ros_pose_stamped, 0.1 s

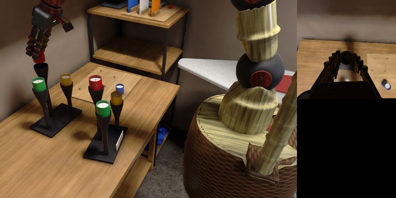R 797 36 332, 46 3 -89, 4 -100 -1, 42. Base. Camera 141 703 728, 25 -78 -57, -94 -34 5
pose: {position: {x: 0.7967, y: 0.0363, z: 0.3320}, orientation: {x: -0.971, y: -0.020, z: -0.239, w: 0.009}}
gripper: {position: 0.0421}
base: {forward: 0.0000, left: 0.0000, turn_left: 0.000}

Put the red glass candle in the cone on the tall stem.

pose: {position: {x: 0.7964, y: 0.0343, z: 0.3321}, orientation: {x: -0.971, y: -0.019, z: -0.239, w: 0.009}}
gripper: {position: 0.0334}
